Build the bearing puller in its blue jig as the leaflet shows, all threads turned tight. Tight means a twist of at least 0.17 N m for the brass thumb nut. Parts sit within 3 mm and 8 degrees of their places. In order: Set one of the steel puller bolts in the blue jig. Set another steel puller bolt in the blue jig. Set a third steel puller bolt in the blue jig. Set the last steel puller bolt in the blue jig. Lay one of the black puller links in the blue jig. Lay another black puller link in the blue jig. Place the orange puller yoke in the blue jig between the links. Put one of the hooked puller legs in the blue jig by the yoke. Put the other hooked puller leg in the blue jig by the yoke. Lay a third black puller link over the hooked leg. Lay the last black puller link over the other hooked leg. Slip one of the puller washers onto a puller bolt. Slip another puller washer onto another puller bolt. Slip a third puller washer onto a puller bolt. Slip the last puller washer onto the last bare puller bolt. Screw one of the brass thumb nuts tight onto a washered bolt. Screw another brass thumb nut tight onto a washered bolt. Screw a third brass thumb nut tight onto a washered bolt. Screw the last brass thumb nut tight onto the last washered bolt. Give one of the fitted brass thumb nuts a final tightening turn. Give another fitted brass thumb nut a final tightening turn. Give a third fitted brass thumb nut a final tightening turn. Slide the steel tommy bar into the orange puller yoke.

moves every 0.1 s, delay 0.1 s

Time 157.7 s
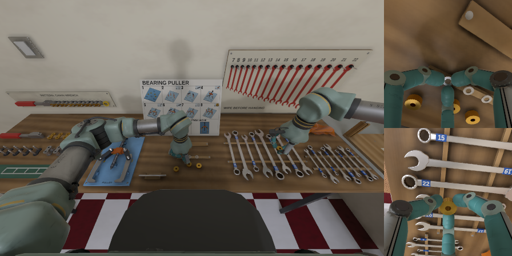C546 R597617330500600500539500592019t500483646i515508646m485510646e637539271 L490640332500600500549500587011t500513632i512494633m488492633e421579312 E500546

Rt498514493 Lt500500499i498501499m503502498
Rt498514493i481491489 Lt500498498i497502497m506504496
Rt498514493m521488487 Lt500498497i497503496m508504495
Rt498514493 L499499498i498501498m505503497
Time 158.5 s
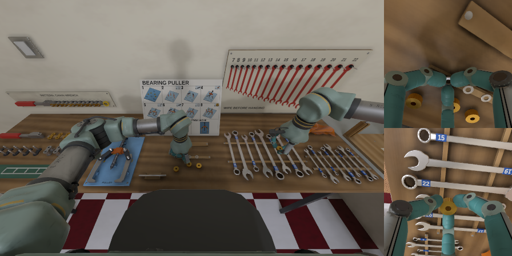C546 R597617330500600500539500592019t500483646i515509646m485510646e637539271 L490639332500600500549500587009t500512632i510494633m488493633e421579313 E500546

Rt498514493 L493460498500498500500
Rt498514493 L483449497500496500500
Rt498512494i485491491m518490489 L464452495500492500500
Rt499510496i488492494m516492492 L442467493500487500500
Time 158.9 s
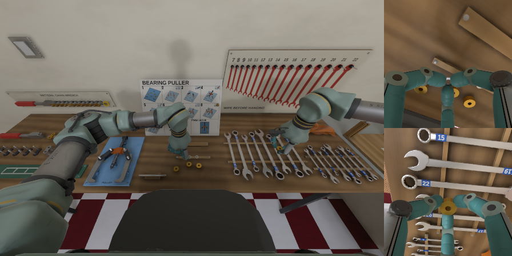C546 R597617330500600500539500592019t500483646i514509646m484509646e636539271 L488629332500600500547500588009t500512632i510494633m488493633e419572314 E500546

Rt499510495 L425484492500483500500
Rt499510495i488492493 L415495491500480500500
Rt499510495 L412499491500479500500e433504456
Rt499510495m515492492 L411500490499479500500e436502451
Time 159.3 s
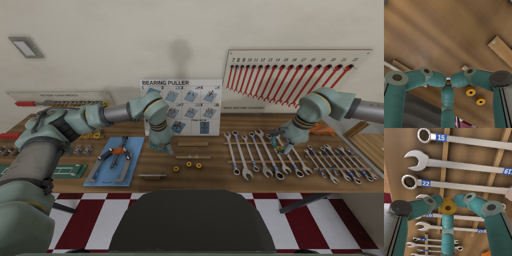C546 R597617330500600500539500592019t500483646i515509647m484509646e637539271 L468621330500600501533499594009t500512632i510494633m488493633e401566306 E500546

Rt499510495 L412502490499479500500
Rt499510495 L413504491500480500500
Rt499510495 L426511492500483500500
Rt499510495m515493492 L446521494500487501500
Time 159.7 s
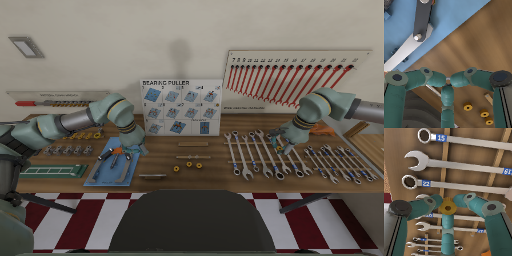C546 R597617330500600500539500592019t500483646i515509646m484509646e637539271 L441621327501600500511500599009t500512632i510494633m488493633e380566289 E500546

Rt499510495 L468524496
Rt499510495
Rt499510495 L495510499
Rt499510495
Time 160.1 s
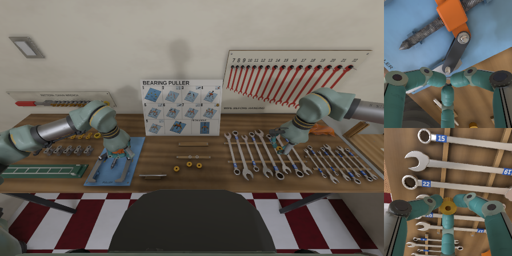C546 R597617330500600500539500592019t500483646i515509646m484509646e637539271 L427627326500600500500500600009t500512632i510494633m488493633e373568279 E500546

Rt499510496 L500501498
Rt499510496
Rt499510496
Rt499510495
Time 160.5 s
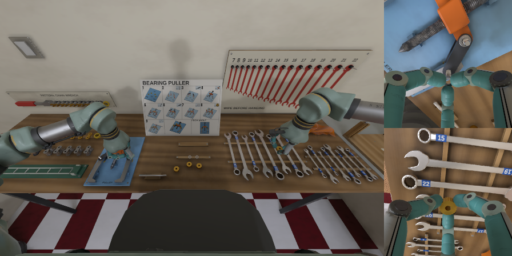C546 R597617330500600500539500592019t500482646i515509646m484509645e637539271 L427628326500600500499500600009t500512632i510494633m488493633e372568278 E500546

Rt499511495
Rt499511495 L501500499
Rt499510495
Rt499510495
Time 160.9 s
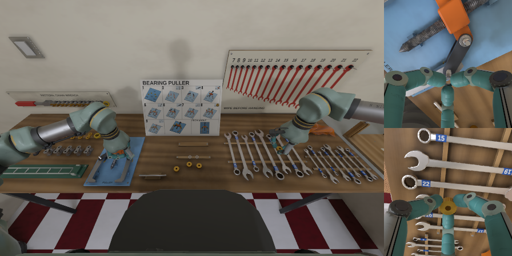C546 R597617330500600500539500592019t500483646i515509646m485509645e637539271 L427628326500600500499500600009t500512632i510494633m488493633e372568278 E500546

Rt499510495
Rt499510495i487493493
Rt499510495
Rt499510496
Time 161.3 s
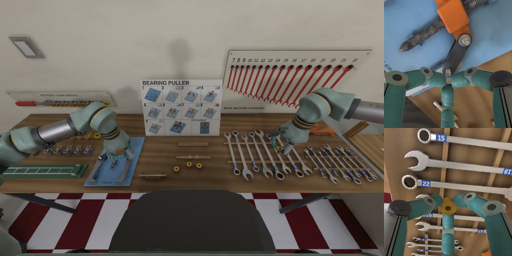C546 R597617330500600500539500592019t500483646i515509646m484509645e637539271 L427628326500600500499500600009t500512632i510494633m488493633e373568278 E500546

Rt499510496
L500502498
Rt499510495 L499504498
Rt499511495 L499506498
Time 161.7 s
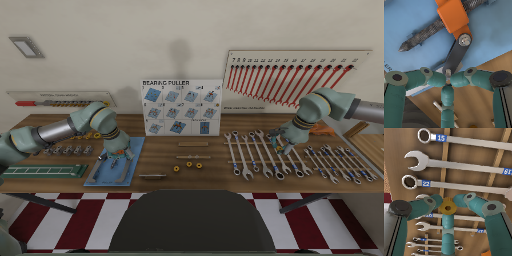C546 R597617330500600500539500592019t500483646i515509646m484509645e637539271 L427628326500600500499500600009t500512632i510494633m488493633e373568278 E500546

Rt499511495 L499507498
Rt499510496m514492493 L500508499
Rt499510496 L500508499
Rt499510496
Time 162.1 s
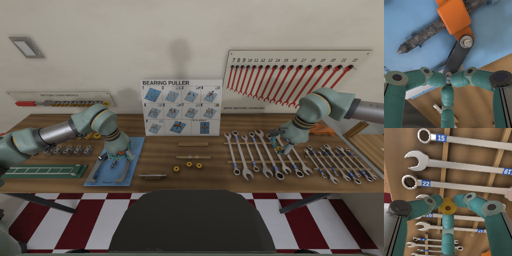C546 R597617330500600500539500592019t500483646i515509646m484509646e637539271 L427630326500600500499500600009t500512632i510494633m488493633e373569278 E500546

Rt499511495
Rt499511495
Rt499511495i487492493
Rt499511495
Rt499511495
Rt499511495 L500501498
Rt499511495 L500503498
Rt499511495 L500506498
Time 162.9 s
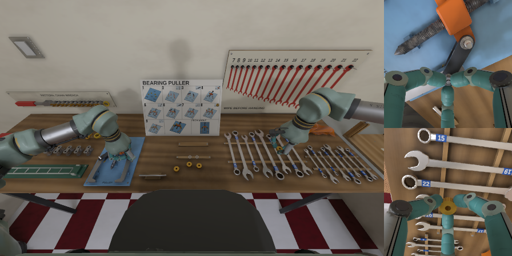C546 R597617330500600500539500592019t500483646i515509646m484509646e637539271 L427631326500600500499500600009t500512632i510494633m488493633e373570278 E500546

Rt499511495 L500508499t500498499i497501498m504503498
Rt499511495 L500509499
Rt499511495
Rt499511495m515493493
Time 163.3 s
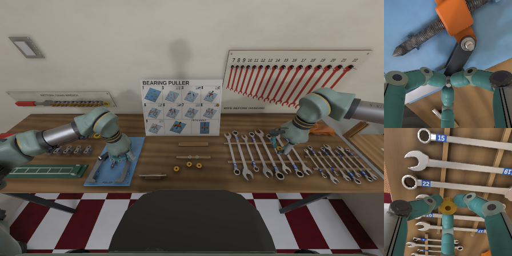C546 R597617330500600500539500592019t500483646i515509646m484509646e637539271 L427633326500600500499500600009t500513632i510494633m488493634e373571278 E500546

Rt499511495
Rt499511495
Rt499511495
Rt499511495
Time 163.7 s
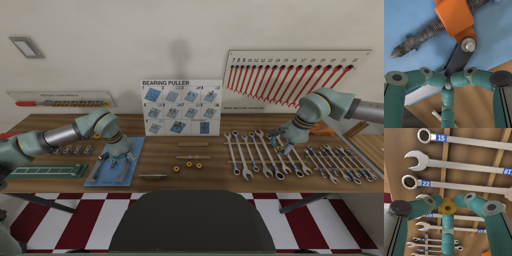C546 R597617330500600500539500592019t500483646i515509646m484509646e637539271 L427634326500600500499500600009t500513633i510494633m488493634e373571278 E500546

Rt499511495 Lt500498499i498501498m503502498
Rt499511495 Lt500499499i499500499m501501499
Rt499511495 Lt500501500i501500500m499500500
Rt499511495 Lt500502500i502499500m498499500
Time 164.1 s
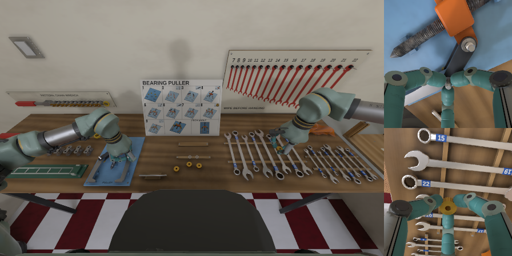C546 R597617330500600500539500592019t500483646i515509646m484509646e637539271 L427634326500600500499500600009t500513633i510494633m488493633e373571278 E500546

Rt499511495 Lt500504500i503498500m496498500
Rt499511495 Li503498500
Rt499511495
Rt499511495 Li502499500
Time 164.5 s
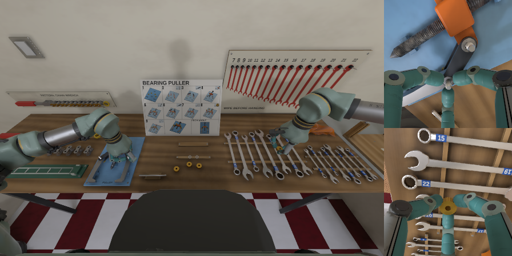C546 R597617330500600500539500592019t500483646i515509646m484509646e637539271 L427634326500600500499500600017t500517633i513492633m485491633e373571278 E500546

Rt499511495
Rt499511495m515492492 Lm500500499
Rt499511495 L500498499
Rt499511495 L500487499
Rt499511495 L503474499
Rt499511495 L520464500500504500500
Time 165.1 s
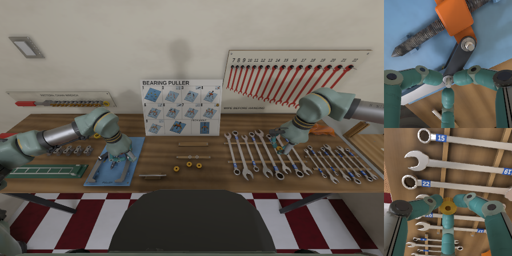C546 R597617330500600500539500592019t500483646i515509646m484509646e637539271 L427632326500600500499500600018t500517633i515492633m485491632e373571278 E500546

Rt499511495 L541463501500508500500
Rt499511495 L565472503500513500500
Rt499511495 L581484504500517500500
Rt499511495 L590494505500519500500
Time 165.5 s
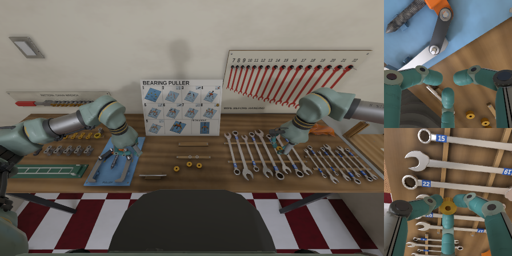C546 R597617330500600500539500592019t500483646i515509646m484509646e637539271 L440622327500600500508500600018t500517633i515492633m485491632e378567286 E500546

Rt499511495 L594498504500519500500
Rt499511495i488492493 L595499504500519500500
Rt499511495 L595500504500519500500
Rt499511495 L594503504500519500500
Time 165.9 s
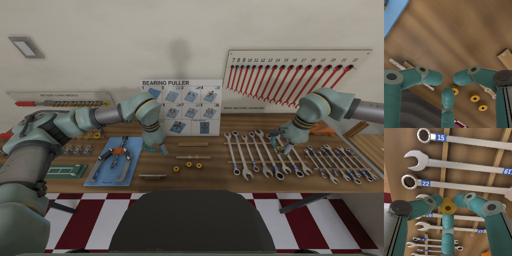C546 R597617330500600500539500592019t500483646i515509646m484509646e637539271 L469621329500600500528500596018t500517633i515492633m485491632e398567304 E500546

Rt499511495 L590508504500519499500e587508531
Rt499511495 L570519502500515499500
Rt499511495 L546528501501510499500
Rt499511494 L522525499
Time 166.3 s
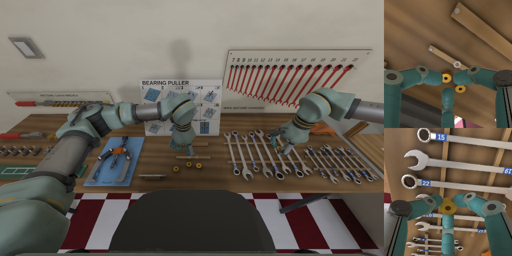C546 R597617330500600500539500592019t500483646i515508646m484509646e636539271 L495624331499600499546501589018t500517633i515492633m485491632e424568316 E500546

Rt499511494
Rt499511495
Rt499510495
Rt499510495
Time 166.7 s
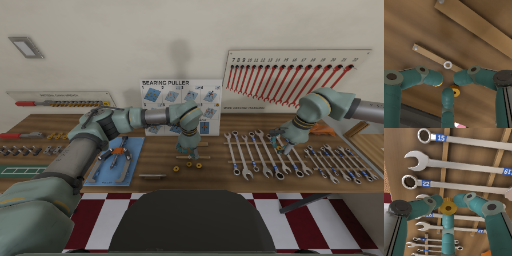C546 R597617330500600500539500592019t500483646i515509646m484510646e637539271 L499629332500600500548500587018t500517633i515492633m485491632e430572316 E500546

Rt499510495i487493493
Rt499510495
Rt499510495
Rt499510495 L498501498
